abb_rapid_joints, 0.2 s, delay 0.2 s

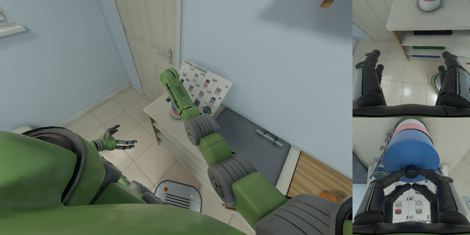R joints -36 46 28 23 10 -104 5, 666 105 172, 38 -19 -90, 46 89 1, 22, tips 18 -18 147, 18 20 147, -18 8 143, -18 -8 143. L joints 73 -63 83 78 88 -120 36, 329 376 133, 69 -24 -68, -44 -89 -13, 126, tips 18 74 147, 18 -74 147, -18 -74 147, -18 74 147. Torso joints 753. Base. Camera 102 17 768, 55 12 -83, 21 -98 0
T_ROB_R: MoveAbsJ [-35.6,46.4,28.4,23.5,10.3,-103.9,4.8], vmax, fine, tool0;
T_ROB_R: g_MoveTo 22.2;
T_ROB_R: Set_thumb [18.2,-18.4,146.6];
T_ROB_R: Set_index [18.4,19.8,146.6];
T_ROB_R: Set_middle [-18.4,7.8,143.2];
T_ROB_R: Set_ring [-18.4,-7.9,143.2];
T_ROB_L: MoveAbsJ [72.6,-63.1,83.4,78.0,88.3,-120.0,35.6], vmax, fine, tool0;
T_ROB_L: g_MoveTo 126.1;
T_ROB_L: Set_thumb [18.4,74.0,146.6];
T_ROB_L: Set_index [18.4,-74.1,146.5];
T_ROB_L: Set_middle [-18.4,-74.1,146.5];
T_ROB_L: Set_ring [-18.4,74.1,146.5];
Set_torso [752.7];
Set_base [0.0,0.0,0.0];

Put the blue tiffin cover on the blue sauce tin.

T_ROB_R: MoveAbsJ [-35.6,46.5,28.1,23.4,10.2,-103.7,4.8], vmax, fine, tool0;
T_ROB_R: g_MoveTo 21.6;
T_ROB_R: Set_thumb [18.2,-18.9,146.8];
T_ROB_R: Set_index [18.4,20.1,146.7];
T_ROB_R: Set_middle [-18.4,8.8,143.9];
T_ROB_R: Set_ring [-18.4,-9.1,143.6];
